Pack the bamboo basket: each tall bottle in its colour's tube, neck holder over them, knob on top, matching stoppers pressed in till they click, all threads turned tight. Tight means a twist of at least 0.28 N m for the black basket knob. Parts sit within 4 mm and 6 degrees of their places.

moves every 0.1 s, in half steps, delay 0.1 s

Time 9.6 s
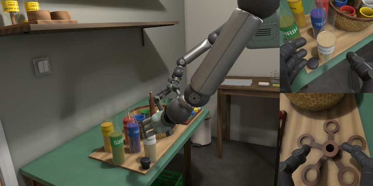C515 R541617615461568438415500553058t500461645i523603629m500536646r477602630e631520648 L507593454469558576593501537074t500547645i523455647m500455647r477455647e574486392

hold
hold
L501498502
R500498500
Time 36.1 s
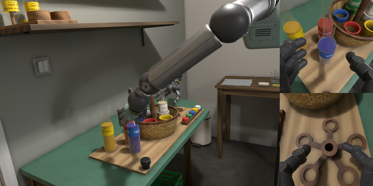C515 R540617615461568438416500554058t500461645i523603629m500537647r477602630e631521647 L485589476483558580598501520074t500547645i523455647m500455647r477455647e560499403

L507510496500498500500
hold
hold
hold
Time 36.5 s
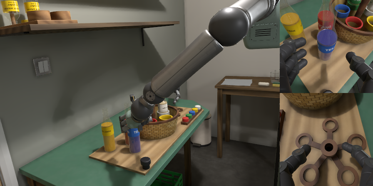C515 R540617615461568438416500554058t500461645i523603629m500537647r477602630e631521647 L486594474482557580598501522074t500547645i523455647m500455647r477455647e560500403

hold
L502498503
L503498505
hold
hold
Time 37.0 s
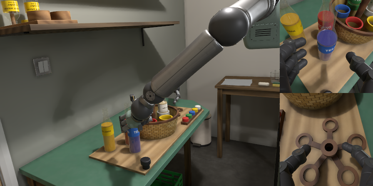C515 R540617615461568438416500554058t500461645i523603629m500537647r477602630e631521647 L486594475482557580598501522074t500547645i523455647m500455647r477455647e560500404

hold
L499508519t500497500i500503500m500503500r500503500
L494520538t500495500i500505500m500505500r500505500
L493530555t500495500i500505500
L491532561t500495500i500505500m500505500r500505500
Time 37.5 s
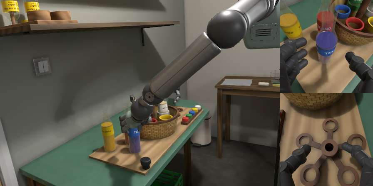C515 R541617615461568438416500554058t500461645i523603629m500537647r477602630e631521647 L485596479482557580598501522070t500545645i523457646m500457647r477457647e558503406

L492526551t500495500i500505500m500505500r500505500
L494518534t500495500i500505500m500505500r500505500
L498508517t500495500i500505500m500505500r500505500
Lt500495500i500505500m500505500r500505500
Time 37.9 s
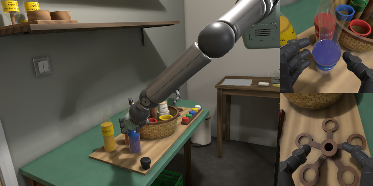C515 R540617616461568438416500554058t500461645i523603629m500537647r477602630e631521647 L483602489482557580598501522059t500540645i523463647m500463647r477463647e554509412

Lt500495500i500505500m500505500r500505500
Lt500495500i500505500m500501500r500505500
L503498501t500501500i500505500r500505500
Lt500501500i500505500r500502500
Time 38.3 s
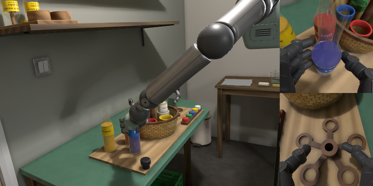C515 R540617615461568438416500554058t500461645i523603629m500537647r477602630e631521648 L483602490482557580598501522053t500536645i523469647m500465647r477468647e554510412

Li500505500r500500499
Li500505500
Lt500499500i500501500r500501500
Lt500486498i500506499m500507499r500508499
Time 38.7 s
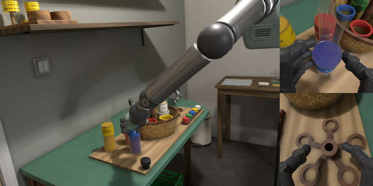C515 R540617615461568438416500554058t500461645i523603629m500537647r477602630e631521647 L482602490482557580598501522054t500537645i523473647m500465647r477469646e554510412

Lt500473492i500512496m500514497r500514497
Lt500465487i500518494m500519495r500519495
hold
Li500519494m500520495r500520495
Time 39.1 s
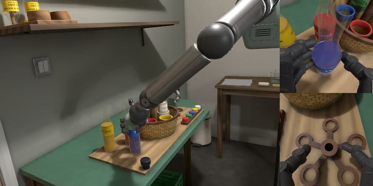C515 R540617615461568438416500554058t500461645i523603629m500537647r477602630e631521647 L483602490482557580598501522048t500534644i523474646m500467646r477471646e554510412

Lt500467488
hold
hold
hold
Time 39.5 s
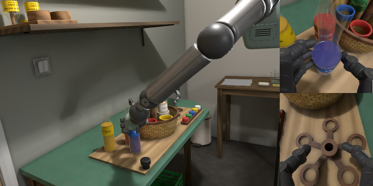C515 R540617615461568438416500554058t500461645i523603629m500537647r477602630e631521647 L483602490482557580598501522048t500533644i523475646m500468646r477472646e554510412

hold
L503498498
hold
hold
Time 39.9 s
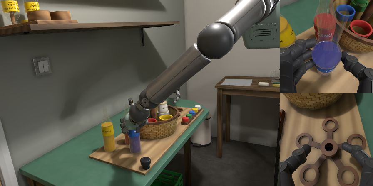C515 R540617615461568438416500554058t500461645i523603629m500537647r477602630e631521647 L483602490482557580598501522048t500533644i523475646m500468646r477472646e554509412

hold
L503492501
L505482501
L511452507
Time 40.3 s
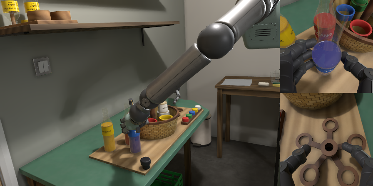C515 R540617615461568438416500554058t500461645i523603629m500537647r477602630e631521647 L483602490482557580598501522048t500533644i523475646m500468646r477472646e554509412

L522422515500502500500
L534404522
L540396530500504500500
L540398546500504500500
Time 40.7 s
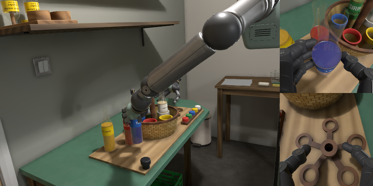C515 R540617615461568438416500554058t500461645i523603629m500537647r477602630e631521648 L487589492482558580598501521048t500533644i523475646m500468646r477472646e558501406

L536410562500506500500
L528438581500506500500
L520460599500506500500e465512532
L506486607500506500500e450524550
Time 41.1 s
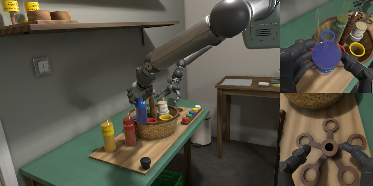C515 R541617615461568438416500554058t500461645i523603629m500537647r477602630e631521647 L494571505485558580598501518048t500533644i523475646m500468646r477472646e559495403

L492500611500504500500
L483516607498504501500
L479522600
L478522589500502500500
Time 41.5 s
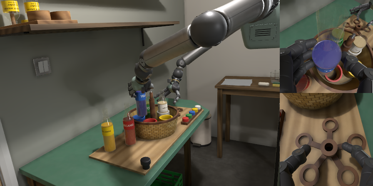C515 R540617616461568438416500554058t500461645i523603629m500537647r477602630e631521647 L493571528488559580599501514048t500533644i523475646m500468646r477472646e548502415

L480520569
L490510538
L500502512
hold
